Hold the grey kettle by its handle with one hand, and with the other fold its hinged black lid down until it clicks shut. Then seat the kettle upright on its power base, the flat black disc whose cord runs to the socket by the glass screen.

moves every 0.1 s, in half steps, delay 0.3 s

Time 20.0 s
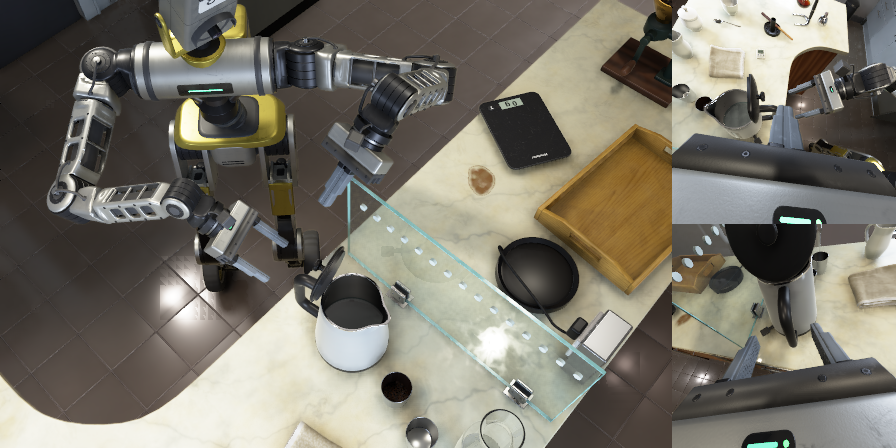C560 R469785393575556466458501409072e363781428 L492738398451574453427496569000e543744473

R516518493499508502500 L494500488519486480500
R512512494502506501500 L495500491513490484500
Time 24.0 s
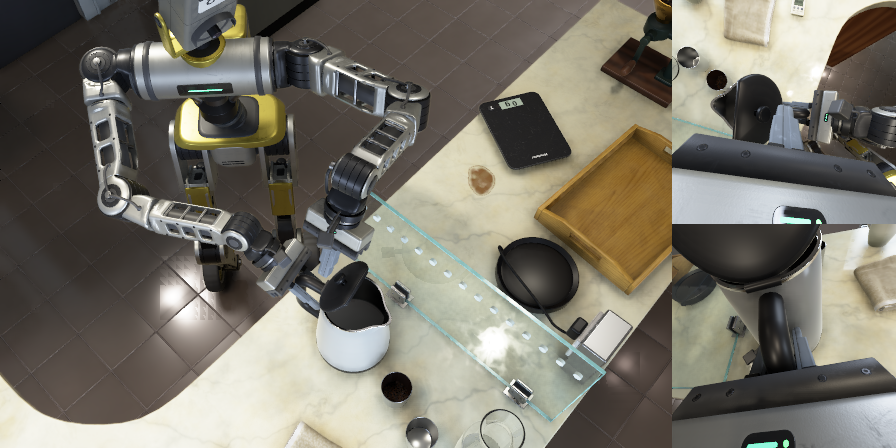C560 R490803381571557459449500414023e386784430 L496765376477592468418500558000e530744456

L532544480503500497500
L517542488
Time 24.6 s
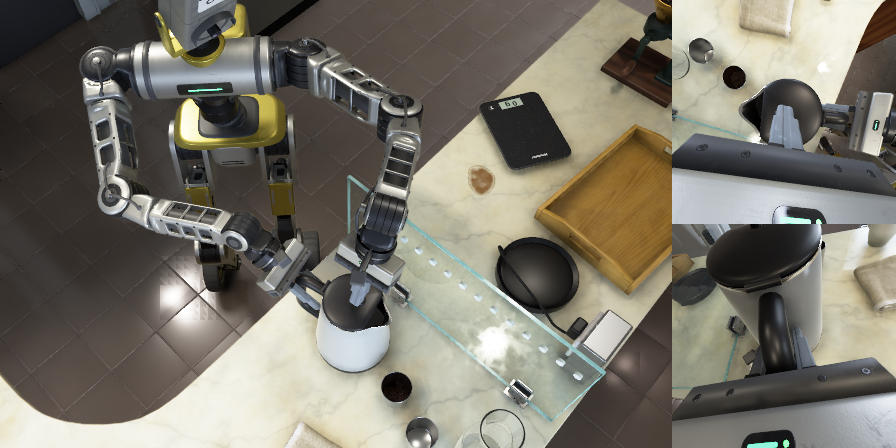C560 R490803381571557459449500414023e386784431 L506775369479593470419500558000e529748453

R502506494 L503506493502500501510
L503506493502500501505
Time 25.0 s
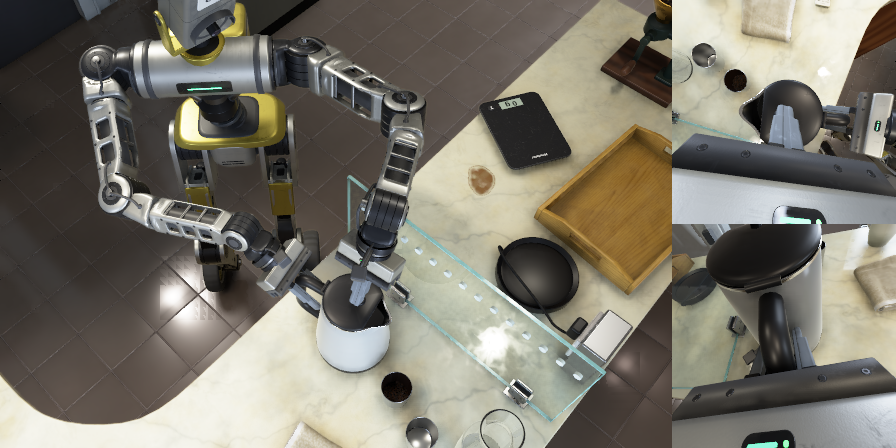C560 R490803381571557459449500414023e386784431 L506775369478592468419501558007e530748454

hold
R494502501502500501540 L502492501504496498500
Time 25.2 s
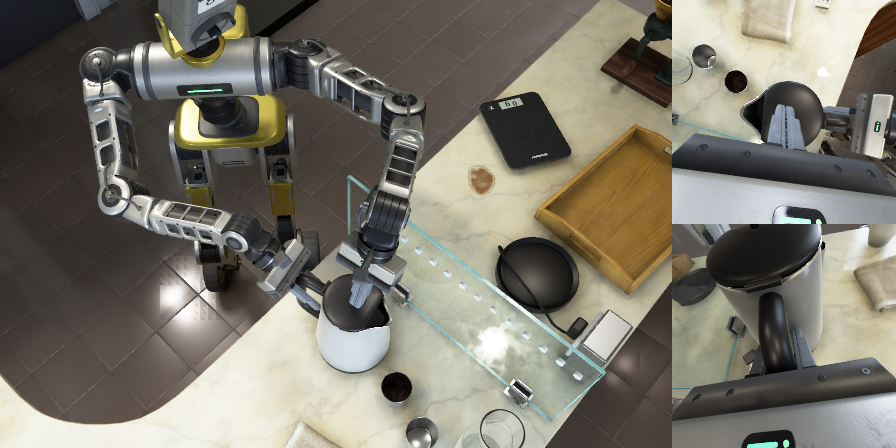C560 R490803381571557459450500414023e386784430 L507775368477591466419501558000e530748454

R482496506502500501540 L501478506507490498500
R461484520500500500533 L491464511508482496500
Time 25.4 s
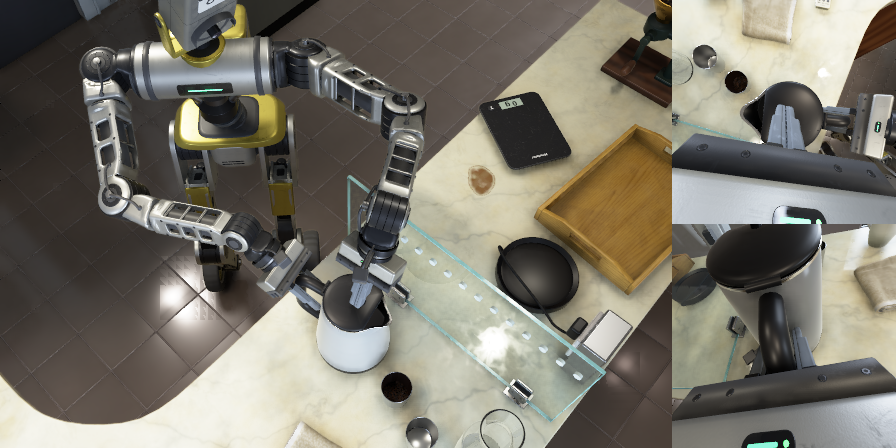C560 R490803381571557459450500414023e386784430 L507775368477591467419501558000e530748454

R445474533 L483462517512474494500
R440476533 L480468522515468494500
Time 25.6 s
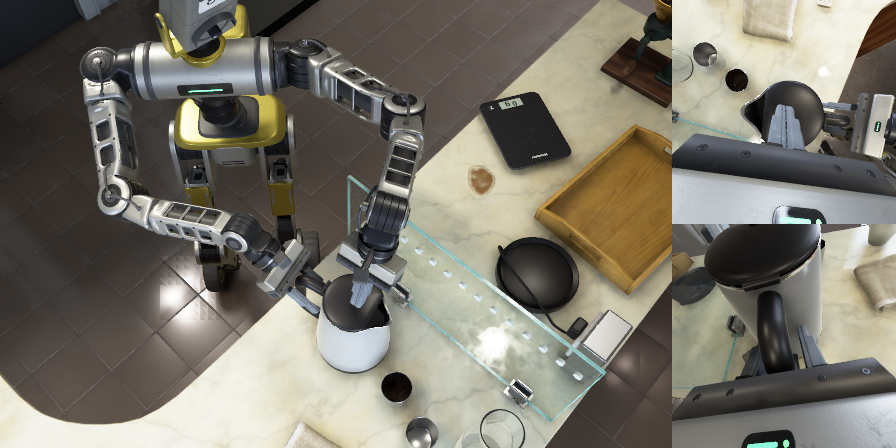C560 R490803381570558459450500414054e386784430 L507775368479592468418501557000e529748454

R442480527 L477476525515466494500
R447482521 L475480528513466493500
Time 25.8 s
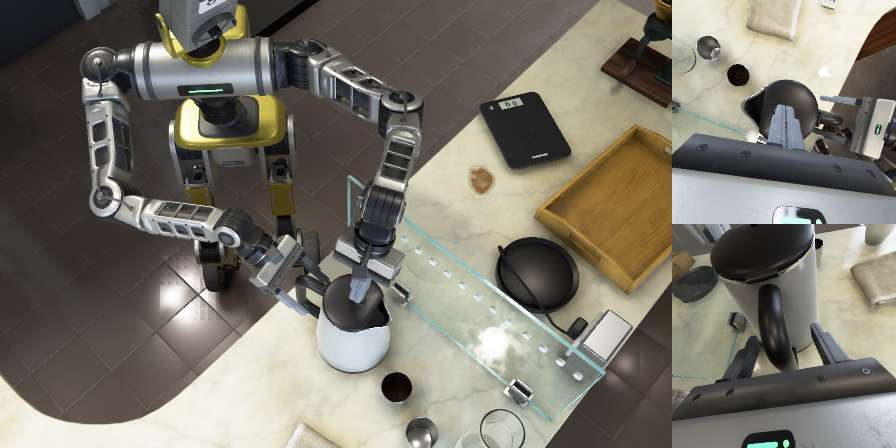C560 R485801384570558459449500414071e381785430 L506770370482594469414500550000e528745453

R451484517 L472482529512466494500
R454490512 L470486530512466494500
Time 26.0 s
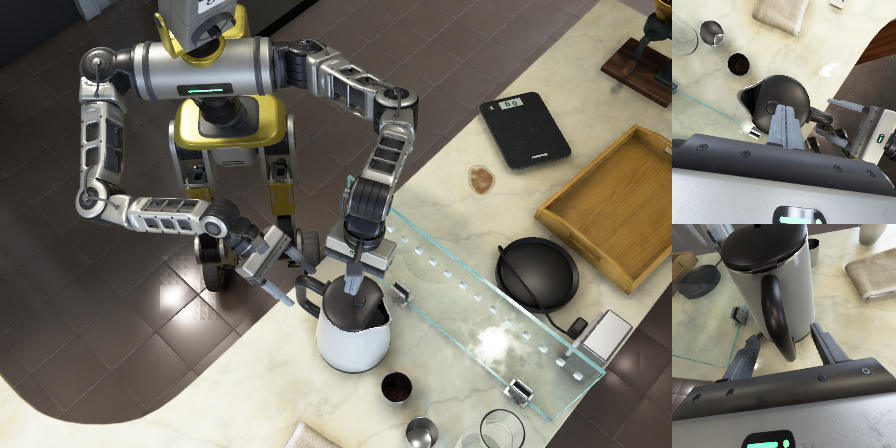C560 R477798388570558459449500414071e371785429 L503767373489596474407499536000e525741452

R457494509500502500500 L470490530511466493509
R459496503 L468492530508464493500
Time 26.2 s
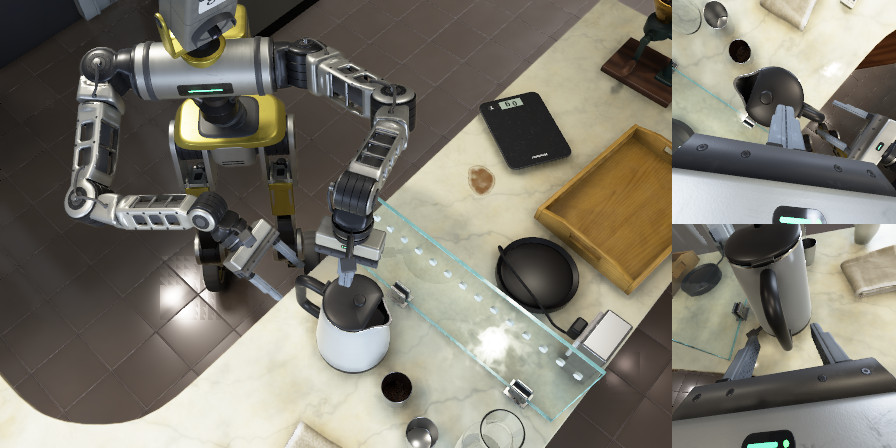C560 R471796390571558459449500414071e366785429 L500765376495597477403500524000e523739452

R458498497 L468496530508464493509
R459500493 L466498529508464493500
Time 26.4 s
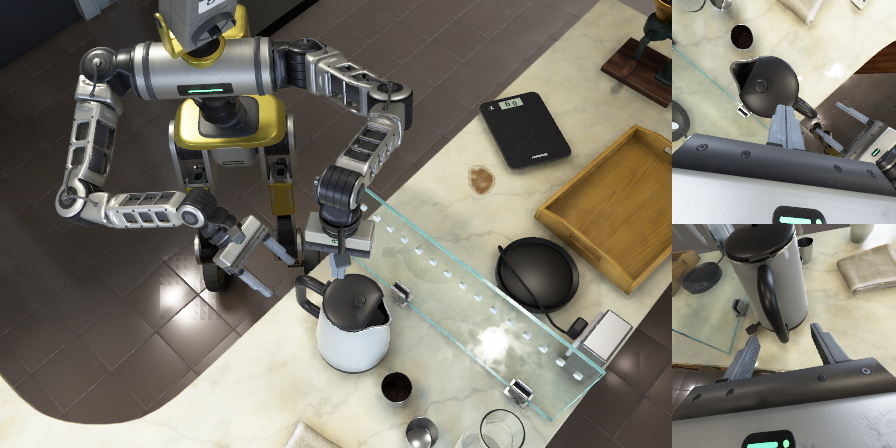C560 R467795391570558458449500414071e361786429 L497764379500598481401502512006e522737452

R461504491 L466500529505464494507e486482499
R460504488 L466504529501464493500e489476504
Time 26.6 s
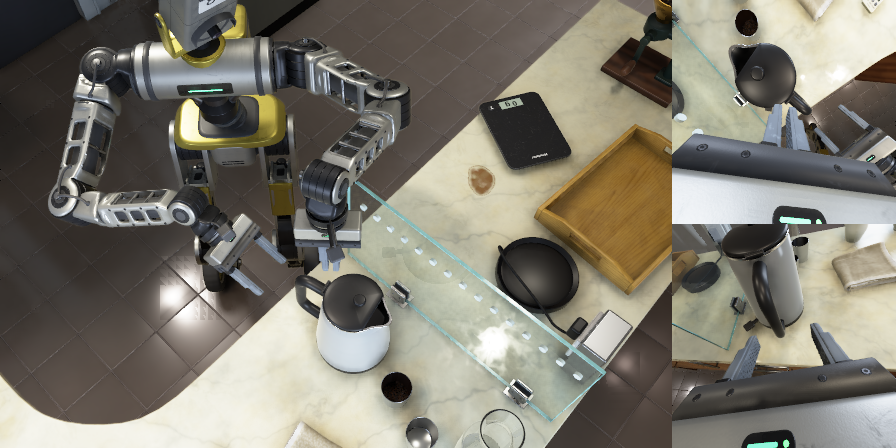C560 R462795390570558458449500414071e357786430 L493763383505599484400504499015e521736452

R462506487 L467506528499464492507e485472506
R463506483 L467510525498464490500e485478503
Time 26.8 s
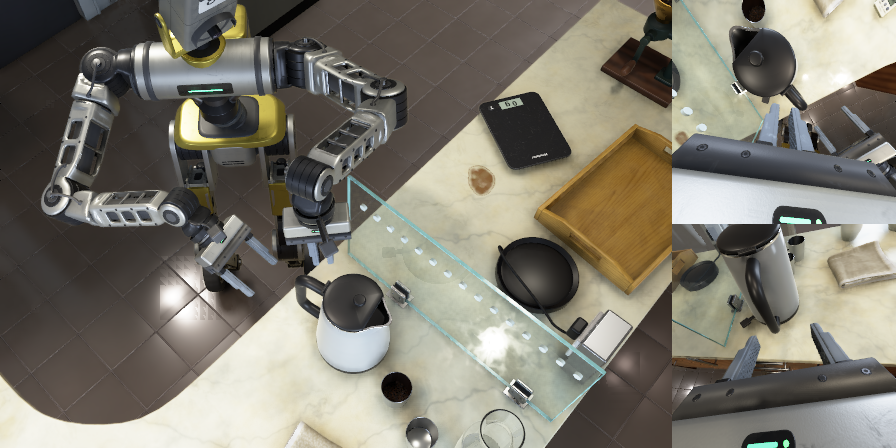C560 R458795389570558458449500414071e354786431 L490763386509599487401507486022e519734452

R464508481 L470514522495464491507
R465510479500502500500 L472518519492466491500
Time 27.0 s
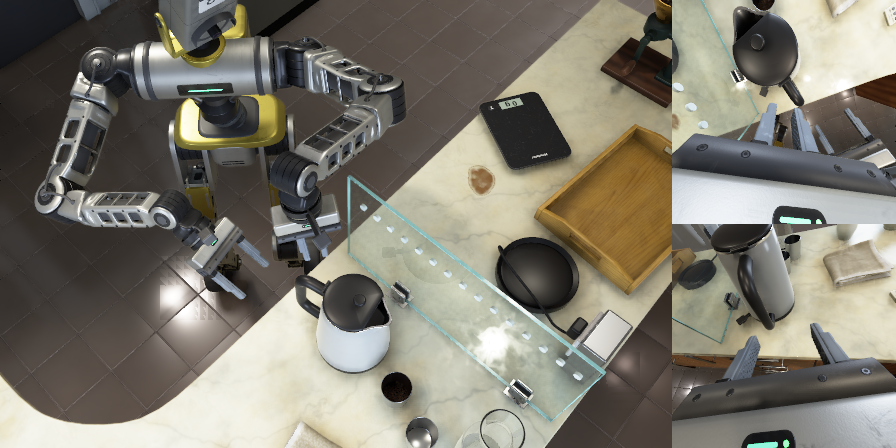C560 R454795388570558458449500414071e350787432 L486764389514598488404510473029e518731452

R468510479 L476522517489466488507e484486500
R471510479 L477526512486468486500e484486500
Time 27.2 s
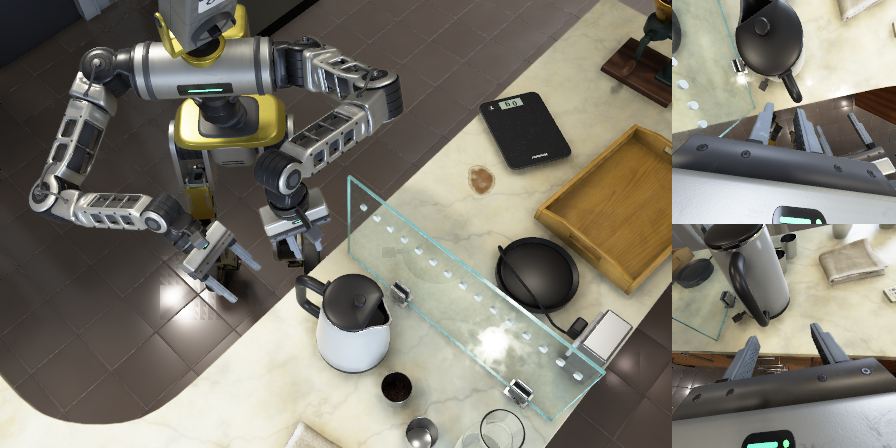C560 R451796387570558458449500414071e349787432 L484765391518598488408512463036e517730452

R472508480 L481528508483470486507e484490497
R472508480 L487532503480474486500
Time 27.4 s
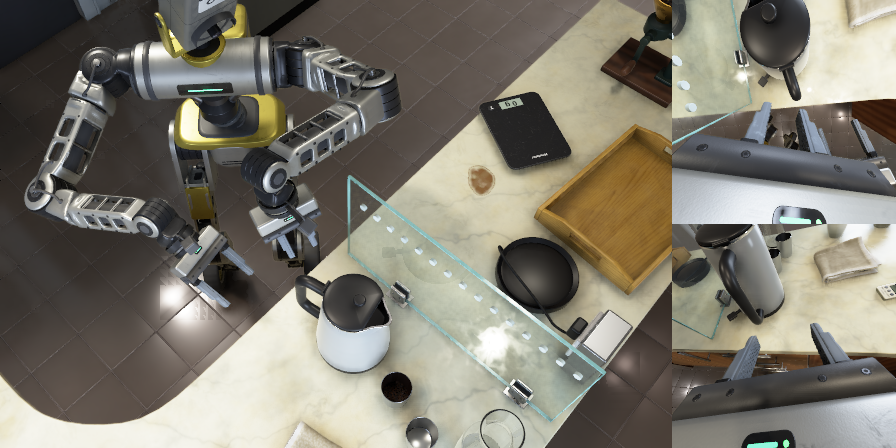C560 R447797384570558458448500415071e345787434 L480767393525596487416515449043e515728452

R475510483 L490534500479476485506
R480508484 L494536495477476484500
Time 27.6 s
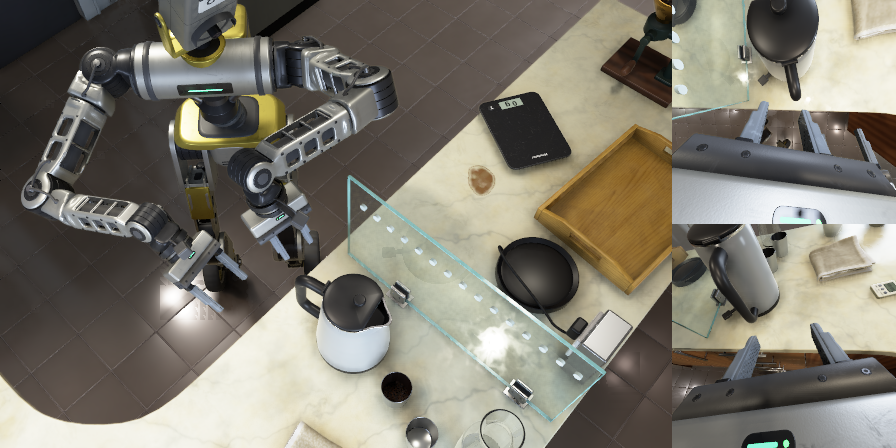C560 R444798382570558458448500415071e344787434 L478769394530594485421516441050e514727452

R483508486500502500500 L498536490475478483507
R486506486 L501538486473482483500
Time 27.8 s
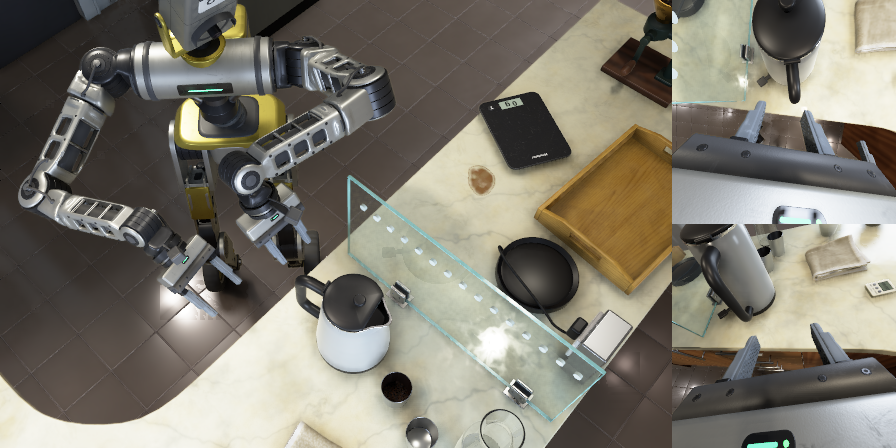C560 R441799380570558458448500415071e341788435 L477774394538590480429514431056e511727451

R486506489 L504538485473484483503
R489504491 L508536483474484481500
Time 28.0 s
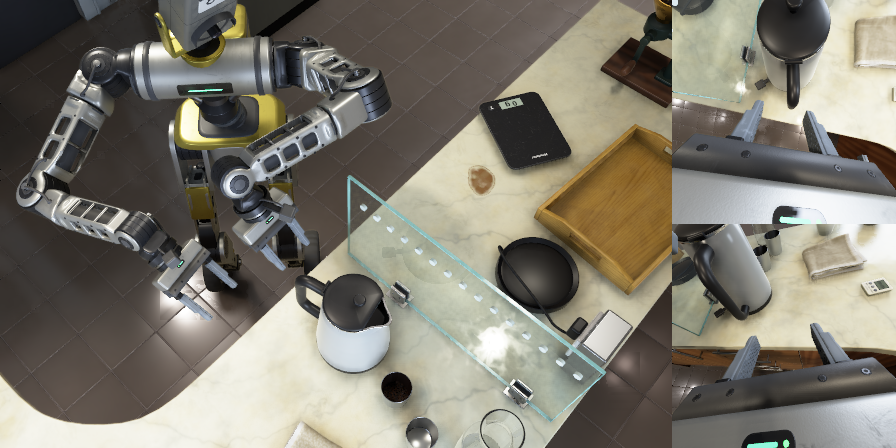C560 R439800379570558458448500415071e341788436 L477777393544587477435513425063e510727450

R492504494 L508534483475486483500
R495502496 L507528485480490486500
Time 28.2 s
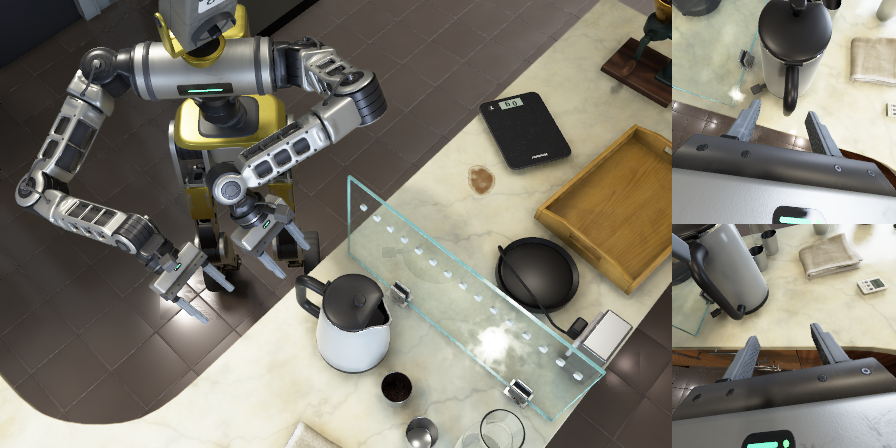C560 R438801377570558457447500415071e339788436 L477782391553579470442508419066e507728448

L506520489485494490500
L505510494
